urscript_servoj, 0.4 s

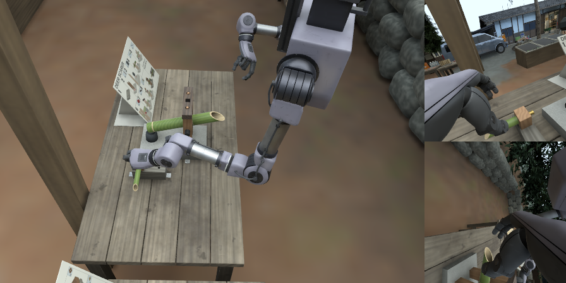R joints -10 47 116 -86 95 46, 282 -223 340, 33 44 -83, -83 56 -3, 63, tips 15 8 124, 24 86 125, 5 86 126, -11 40 66, -27 38 60. L joints 1 10 97 15 -44 22, 550 304 207, 31 -30 -90, -93 -29 -22, 60, tips 14 -9 125, 24 -84 125, 5 -84 125, -11 -40 66, -27 -38 59. Torso joints 602. Base. Camera 56 1019 1327, 17 -62 -76, -95 -31 5
servoj([-0.1717, 0.8132, 2.0164, -1.5093, 1.6655, 0.8107]) # right
rq_move(89) # right
set_thumb([0.015, 0.008, 0.124]) # right
set_index([0.024, 0.086, 0.125]) # right
set_middle([0.005, 0.086, 0.126]) # right
set_ring([-0.011, 0.040, 0.066]) # right
set_little([-0.027, 0.038, 0.060]) # right
servoj([0.0224, 0.1817, 1.6849, 0.2550, -0.7660, 0.3890]) # left
rq_move(95) # left
set_thumb([0.014, -0.009, 0.125]) # left
set_index([0.024, -0.084, 0.125]) # left
set_middle([0.005, -0.084, 0.125]) # left
set_ring([-0.011, -0.040, 0.066]) # left
set_little([-0.027, -0.038, 0.059]) # left
set_torso([0.602])
set_base([0.000, 0.000, 0.0000])

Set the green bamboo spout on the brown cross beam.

servoj([-0.1737, 0.8148, 2.0163, -1.5069, 1.6644, 0.8095]) # right
set_thumb([0.015, 0.008, 0.125]) # right
set_ring([-0.012, 0.041, 0.065]) # right
set_little([-0.028, 0.038, 0.059]) # right
servoj([0.2044, 0.1418, 1.3616, 0.4622, -0.7722, 0.3368]) # left
rq_move(96) # left
set_thumb([0.015, -0.009, 0.125]) # left
set_index([0.024, -0.085, 0.125]) # left
set_ring([-0.011, -0.041, 0.065]) # left
set_base([0.000, 0.000, -0.0002])
